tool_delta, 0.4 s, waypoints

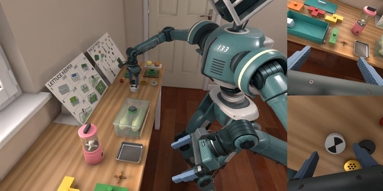R -83 688 1168, 0 100 0, -52 0 85, 80. L 92 509 374, -77 64 9, 9 -2 100, 110. Base. Camera 761, -1 57 82, 100 2 0

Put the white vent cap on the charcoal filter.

R498500554500500499500 L500500500 B500500500
